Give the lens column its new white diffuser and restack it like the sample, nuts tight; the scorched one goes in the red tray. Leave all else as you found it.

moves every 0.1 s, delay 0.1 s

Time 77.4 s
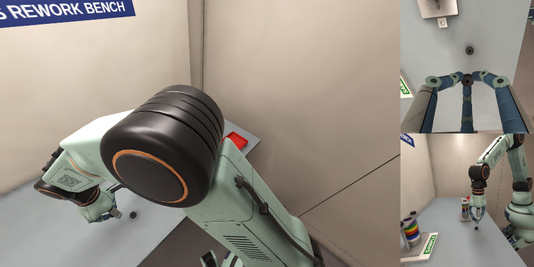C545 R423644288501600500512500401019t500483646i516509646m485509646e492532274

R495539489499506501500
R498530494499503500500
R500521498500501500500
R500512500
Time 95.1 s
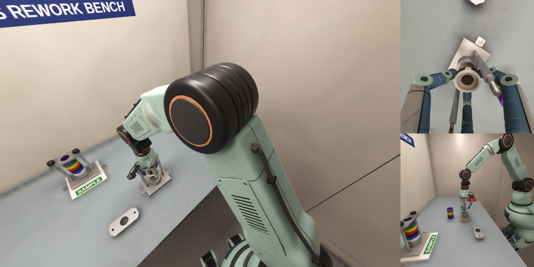C545 R448639332500600500431500572044t500470646i527516646m475514646e508527289

R506450503
R515457509
R528468517
R538480523
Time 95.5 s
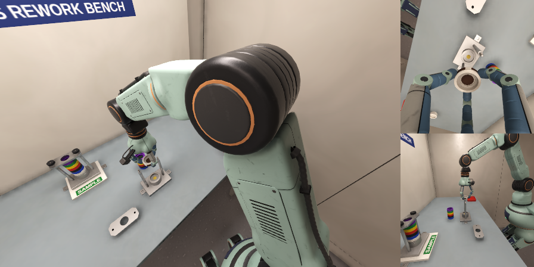C545 R451621334500600500430500572044t500470646i527516646m475514646e515523285

R544490526
R546499527
R546504528
R545507527501500499500
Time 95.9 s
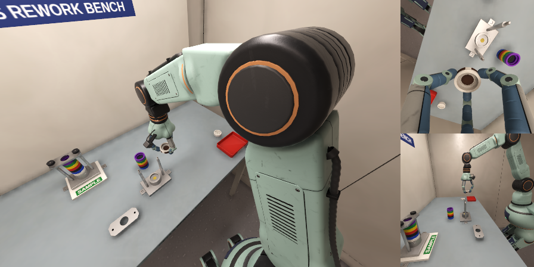C545 R472616346499600499430500572044t500470646i527516646m475514646e525519286

R546510527
R545512527
R545513527
R544514526
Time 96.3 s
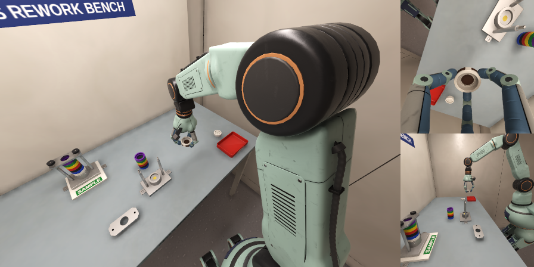C545 R489619356499600500430500572044t500470646i527516646m475514646e529519288

R544516526
R543517526
R543518526i487490495m512493496
R543519526
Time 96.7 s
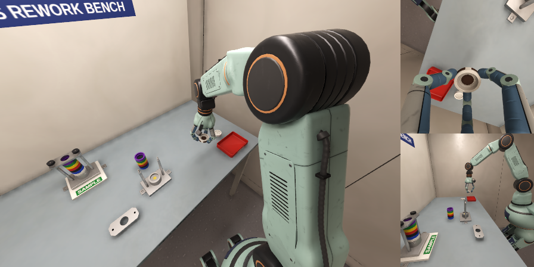C545 R511627369499600500430500572044t500470646i527516646m475514646e533523297

R543520526
R543521525500500499500
R542522524
R541524524
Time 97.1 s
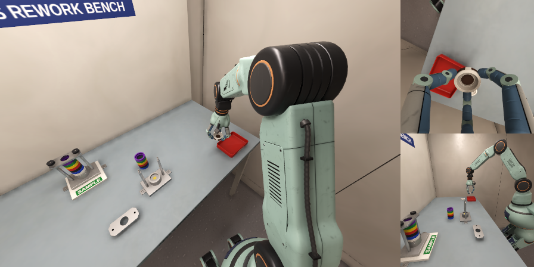C545 R527635379499600499430500572044t500470646i527515646m475514646e537527305

R539525523
R534524520
R526522516
R517517511
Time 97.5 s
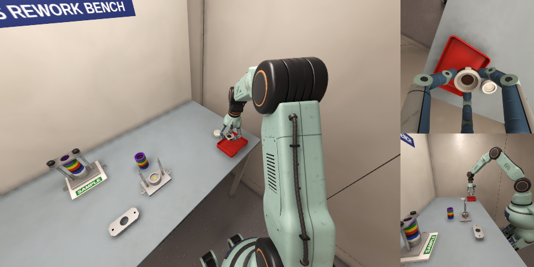C545 R544646389499600499430500572044t500470646i527515646m475514646e543535316

R509512505
R503507501
R501503500
hold
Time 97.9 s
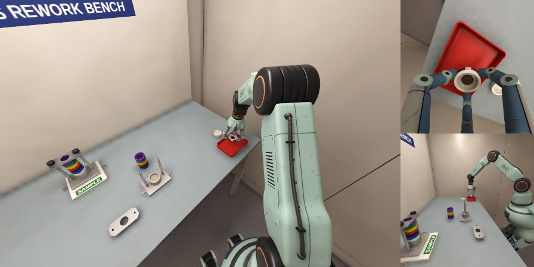C545 R549652392500600500431500572044t500470646i527515646m475514646e545540320

hold
hold
R499505500
R499512500
R500520500
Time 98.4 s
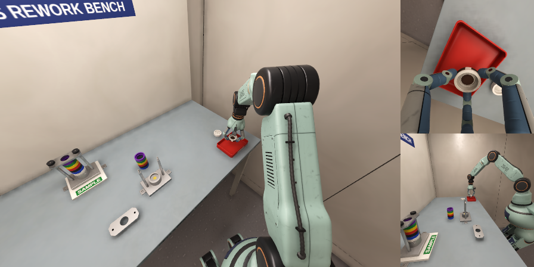C545 R549653392500600500431500572044t500470646i527515646m475514646e545541321

R500524500
R499520500
R499513500
R500506500
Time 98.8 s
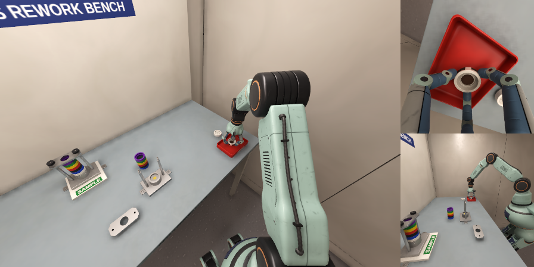C545 R549662392500600500431500572044t500470646i527515646m475514646e545545324

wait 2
Rt500506498i494495498m506496498
Rt500499500i499500500m501500500
Rt500498500i502501500m498501500
R500500500t500496500i503502500m496502500
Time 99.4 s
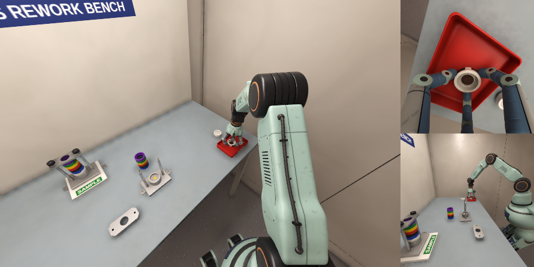C545 R549663392500600500431500572046t500468646i528516646m474515646e545545325

R500496500t500492500i507504500m492505500
R500490500m493504500
R500480500t500496500i504502500
R499472502
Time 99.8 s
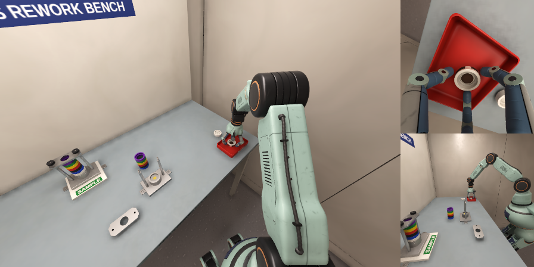C545 R549660392500600500431500572062t500461646i534519647m467519646e545542323

R494471508500497500500
R487475516500494500500
R478484527500490500500
R472494534500487500500
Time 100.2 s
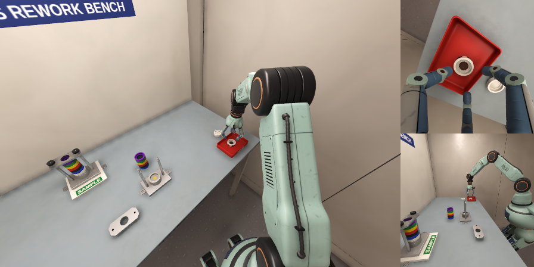C545 R545648397500600500426500568063t500460646i534520646m466520646e543542323

R470505537500486500500
R472512534500487500500
R479517526501491500500
R487519516501494500500
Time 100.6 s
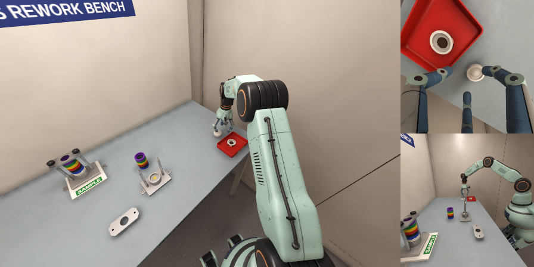C545 R534650410500600499415500553063t500460646i534520646m466520646e539554330

R493516508
R498510503
R500505501
hold
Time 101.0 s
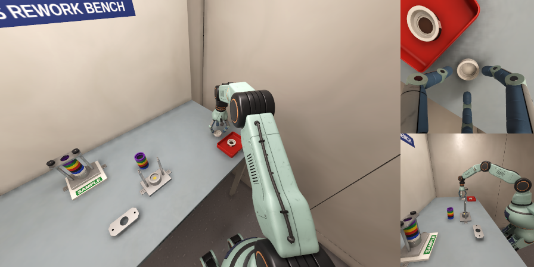C545 R531656415500600500413500548063t500460646i534520646m466520646e537561334

R500500500
hold
R500500500500499500500
R500500499500497500500
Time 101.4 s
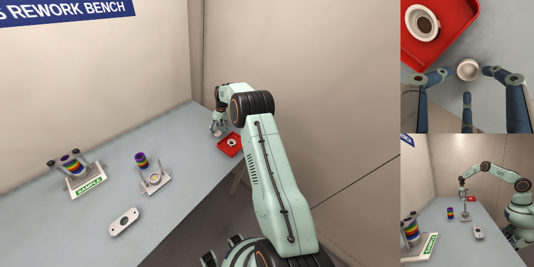C545 R531657415500600500412500548063t500460646i534520646m466520646e537561335

R500501499500496500500
R500501499500494500500
R500502498500492500500
R499503498500490500500
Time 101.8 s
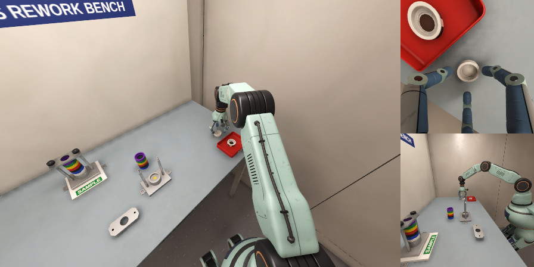C545 R531657415500600500409500542063t500460646i534520646m466520646e537561334

R499505497500489500500
R499510497500488500500
R500513497500488500500
R500512498500492500500
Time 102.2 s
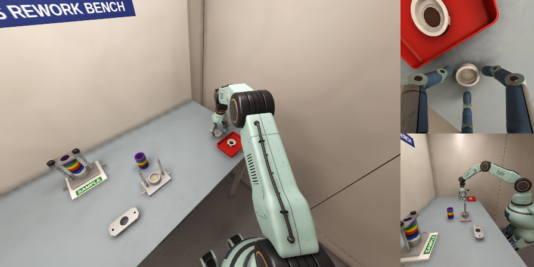C545 R530661413500600500403500523063t500460646i534520646m466520646e537562335

R500508499
R500504500500499500500
R500502500
hold
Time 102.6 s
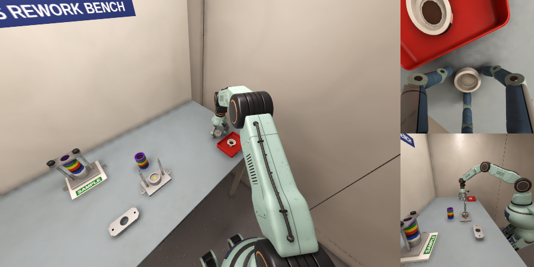C545 R530663413500600500402500520063t500460646i534520646m466520646e537562335

hold
Rt500505500i496498500m504498500
hold
Rt500505500i496498500m504498500
Rt500505500i496498500m504498500
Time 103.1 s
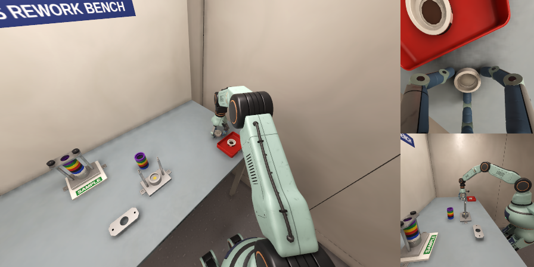C545 R530663413500600500402500520055t500465646i531518646m469518646e537563335

Rt500505500i496498500m504498500
Rt500505500i496498500m504498500
Rt500505500i496498500m504498500
Rt500501500i498499500m502499500
Rt500505498i493495497m507495497
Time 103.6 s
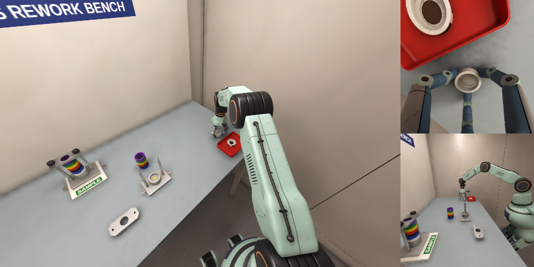C545 R530663413500600500402500520047t500470647i528516647m472517647e537563335

Rt500509496i488492495m512492495
R500499500t500511496i486492495m514491495
R498495498m513492495
R495489495500501500500
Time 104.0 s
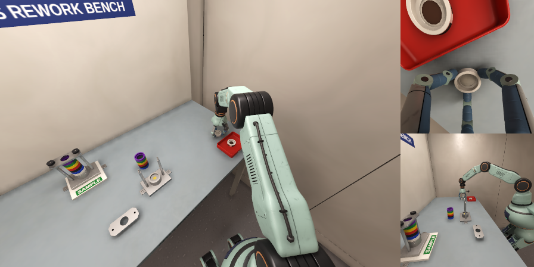C545 R530663413500600500402500520044t500471646i526515646m473516646e537563335

R489481489500503500500
R482476483500504500500
R475471476500505500500
R470470470500506500500
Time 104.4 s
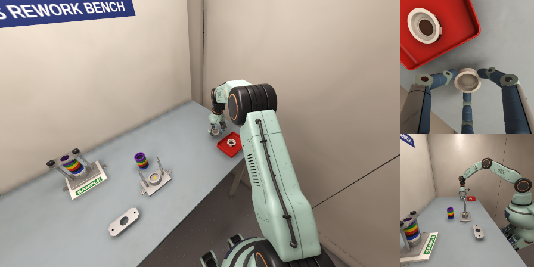C545 R523653406500600500403500526044t500471646i526515646m473516646e534551328

R468470467500507500500
R467471467499507500500
R466472467499507500500
R466474467499507500500
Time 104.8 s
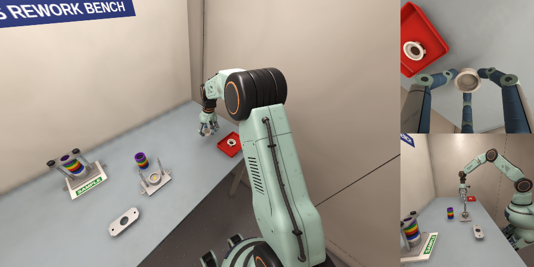C545 R508640391500600501407500536044t500471646i526515646m473516646e528538316

R466475466499507500500
R465475466499507501500
R464476465499507501500
R465477465499508500500
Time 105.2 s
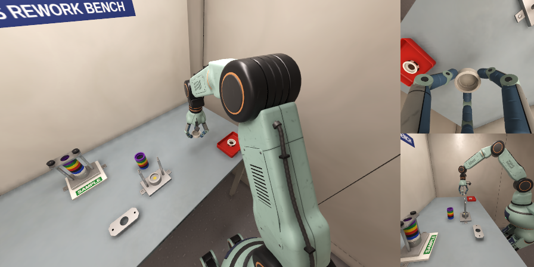C545 R495631378500600500410500544044t500471646i526515646m473516646e525531307

R464478465500508500500
R464480465500507501500
R464481464499507501500
R463482463499508500500
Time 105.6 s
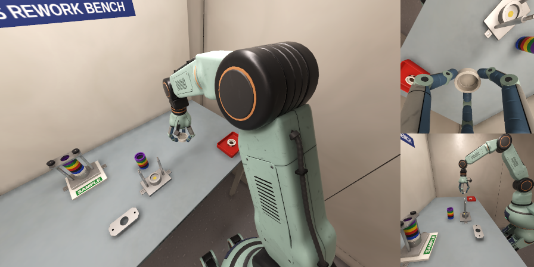C545 R477620361500600501417500556044t500471646i526515646m473516646e522524294

R463485463499508500500
R463488463499508501500
R462492462499508501500
R463498463499507501500
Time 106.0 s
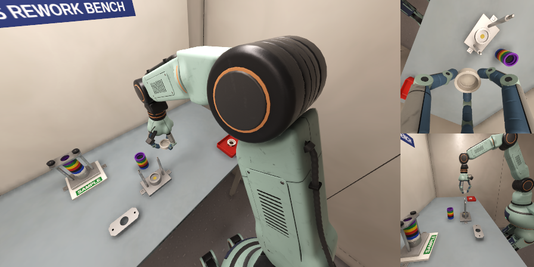C545 R461615344500600500424500565044t500471646i526515646m473516646e519522287

R465509467500507501500
R471521473500506500500
R482534482499504500500
R492545492
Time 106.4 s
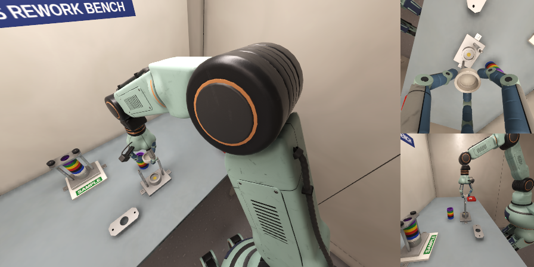C545 R449621333501600501430500571044t500471646i526515646m473516646e514523285

R498551498
R499551500
R500543500
R500533500
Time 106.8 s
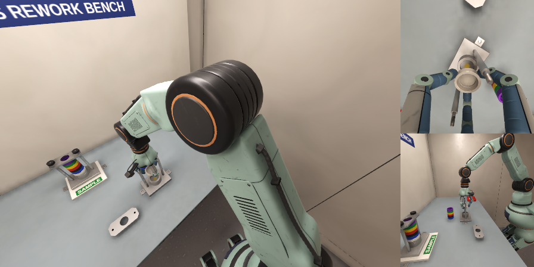C545 R448645332501600500431501572044t500471646i526515646m473516646e505530291

R500522500
R501513500
R501505500
R500501500
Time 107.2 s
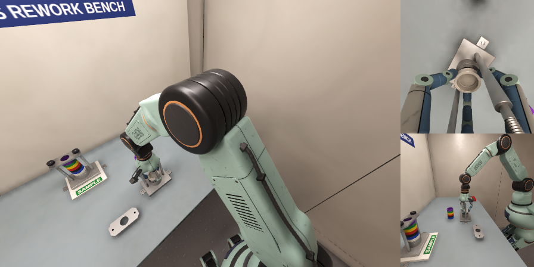C545 R448651332500600500430501572044t500471646i526515646m473516646e503533293

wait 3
R500500499
R500501498
R500503499
R500504500
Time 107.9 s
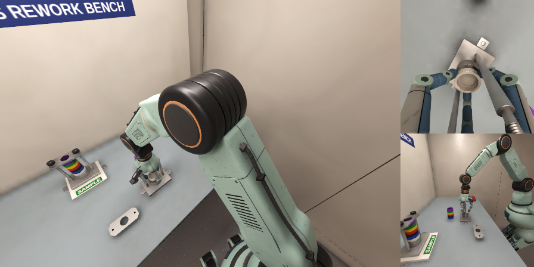C545 R448652331500600500430500572044t500471646i526515646m473516646e502533293

R500503500
R500503500
R500503500
R500503500
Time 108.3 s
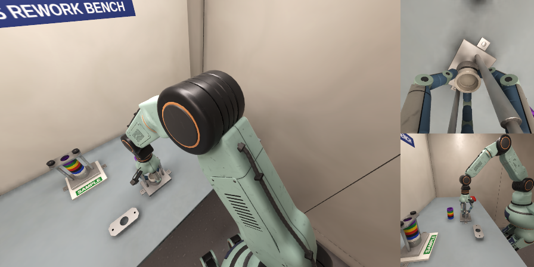C545 R448654331500600500430500572044t500471646i526515646m473516646e502534294

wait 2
Rt500508498i490495497m509493497
Rt500503499i497498499m503498499
Rt500499500i501500500m499500500
R500500500t500497500i503502500m497502500
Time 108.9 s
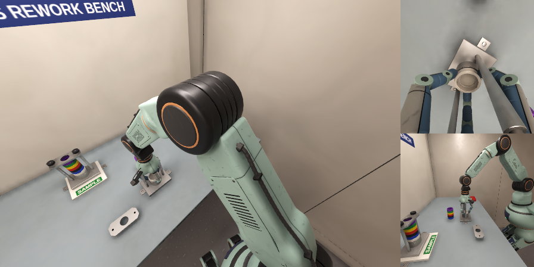C545 R448654331500600500430500572045t500470646i527515646m473516646e502534294

R500495500t500495500i504502500m496502500
R499490501t500490500i507504500m493504500
R495482506t500493500i505503500m495503500
R489475512
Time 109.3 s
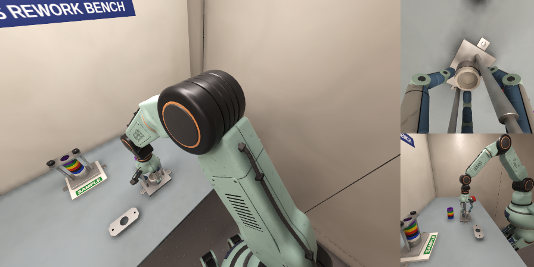C545 R448652332500600500430500572056t500464647i531518646m468518646e502533293

R481473521
R474476528
R470481533
R470487533
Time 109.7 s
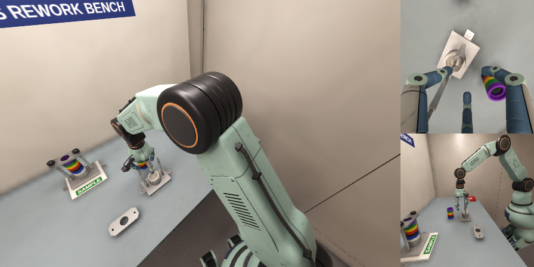C545 R438640342500600499430501572063t500460647i534520646m465520646e499538297

R475494527
R481499521
R488504513
R493506507
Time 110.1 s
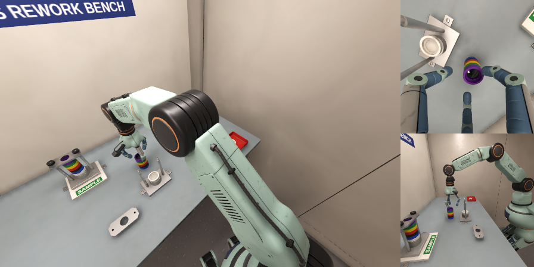C545 R429638353501600499430501572063t500460647i534520646m465520646e492548302

hold
hold
R500500500
hold
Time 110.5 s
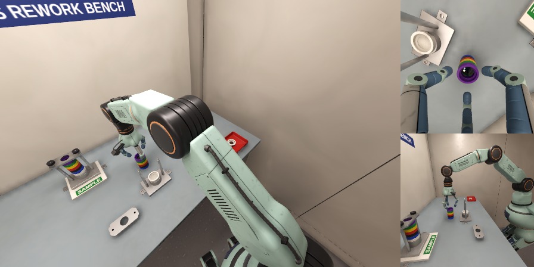C545 R427639354500600500430500572063t500460647i534520646m465520646e492549302

R500501500
R500504500
R500509500
R500518500
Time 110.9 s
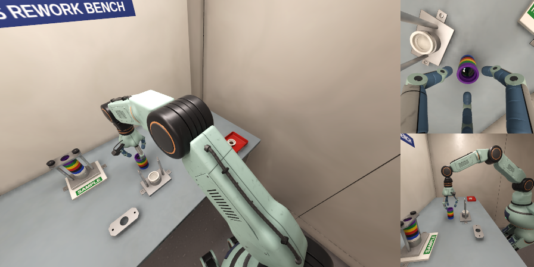C545 R427640354500600500430500572063t500460647i534520646m465520646e492549303

R500526500
R500534500
R500538500
R500534500
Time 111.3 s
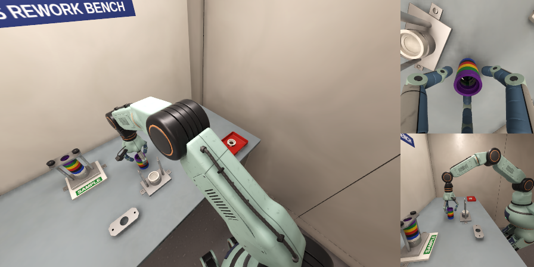C545 R427650354500600500430500572063t500460647i534520646m465520646e490553304

R500526500
R500517500
R500511500
R500505500
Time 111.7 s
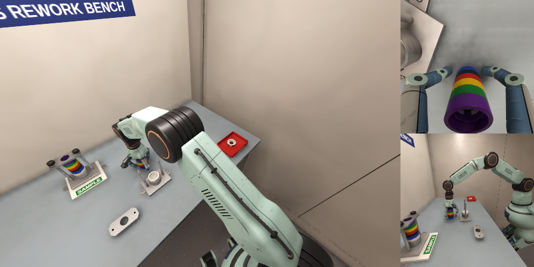C545 R427663354500600500430500572063t500460647i534520646m465520646e487559306

hold
hold
Rt500505500i496498500m504498500
hold
Rt500505500i496498500
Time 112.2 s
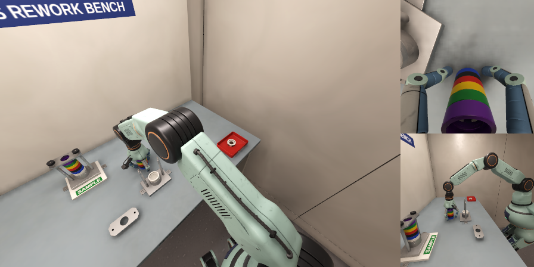C545 R427664354500600500430500572059t500463647i533519646m467519646e487559306

Rt500505500i496498500m504498500
Rt500505500i496498500
Rt500505500i496498500m503498500
Rt500505500i496498500m503498500
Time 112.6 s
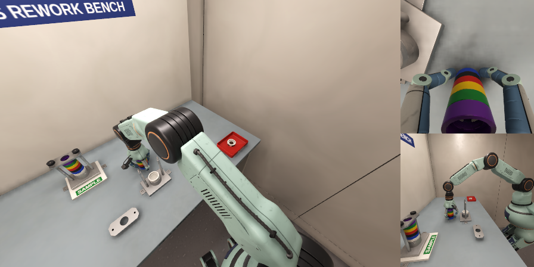C545 R427664354500600500430500572049t500468646i528517646m471517646e487559306

Rt500499500i501500500m503498501
Rt500503499i496497499m503498500
Rt500510496i488493495m510494496
Rt500517494i480489492m517490492
Rt500518493i479488490m519489491
R500497500t500517494i480488491
R501492499
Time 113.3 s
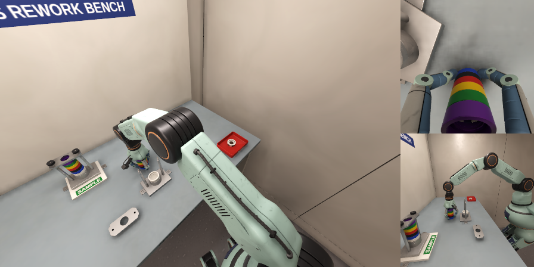C545 R427664354500600500430500572044t500471646i526516646m474516646e487559306

R503482496t500516494
R508472492i480487491
R515465485
R523464476
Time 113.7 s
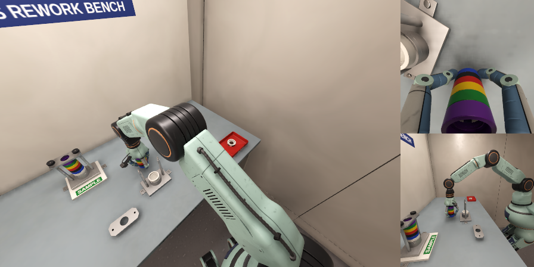C545 R430655351500600500430500572044t500471646i526516646m474516646e492549303

R529470469
R533479465
R531491468
R525503475
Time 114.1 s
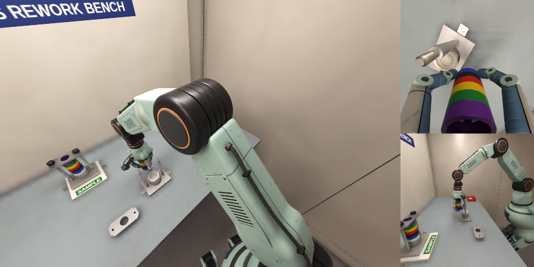C545 R442644338500600500430500572044t500471646i526515646m474516646e503533293

R515510484
R507510492
R502507498
hold
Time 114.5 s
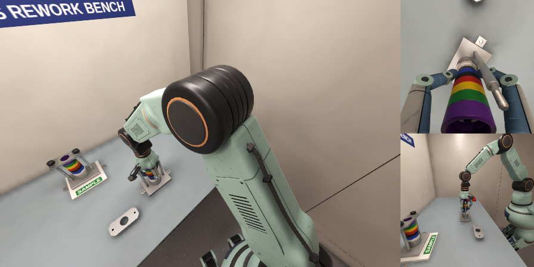C545 R448648332500600500430500572044t500471646i526515646m474516646e504531292

hold
hold
hold
R500500499
hold
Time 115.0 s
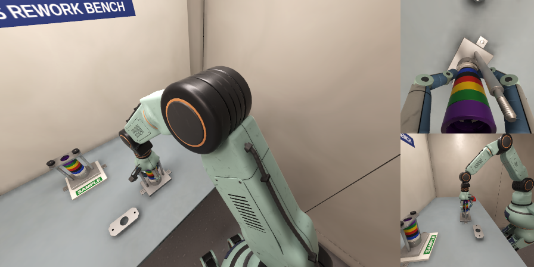C545 R448648332500600500430500572044t500471646i526515646m474516646e504532292

R500501499
R500502499
R500503499
R500503500
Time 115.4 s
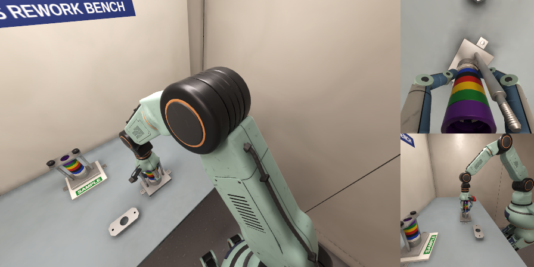C545 R448649332500600500430500572044t500471646i526515646m474516646e504532292

R500503500
R501503500
R501502500
R500501500
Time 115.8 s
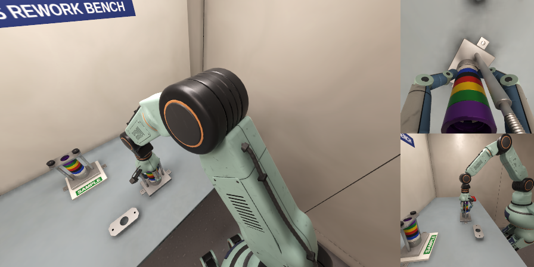C545 R448651332500600500430500572044t500471646i526515646m474516646e503532293

R500499500
hold
Rm518488491
hold
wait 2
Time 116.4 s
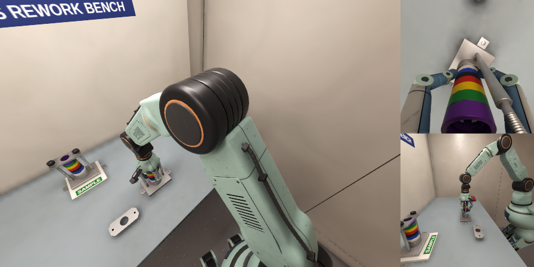C545 R448651332500600500430500572044t500471646i526515646m474515646e503532293

R500500500t500508497i490493496m510494496
Rt500501500i499500500m501500500
Rt500498500i502501500m498501500
R500499500t500496500i503502500m497502500
R500495500t500492500i506503500m494503500
R500489500t500493500
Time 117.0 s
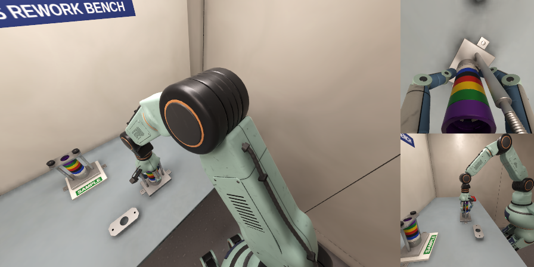C545 R448650332500600500430500572051t500467646i529517646m471517646e503532293

R500477500m497501500
R500466500
R500457499
R500452499
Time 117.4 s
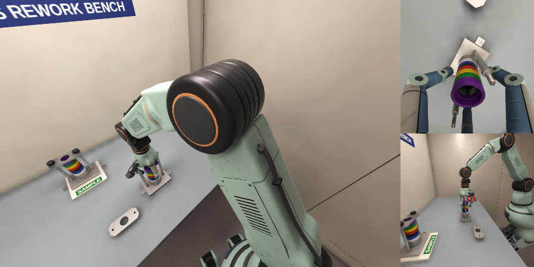C545 R448638332500600500431500572061t500462646i533519646m467519646e507529290

R499452497500498500500
R496458494500494500500
R491472485500486500500
R485488475500478499500
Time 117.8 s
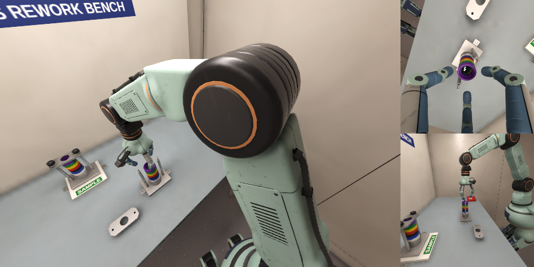C545 R446618328499600500423500564061t500462646i533519646m467519646e513522283

R480502466500471499500
R478512462500467500500
R478520461500465500500
R477524460500465500500
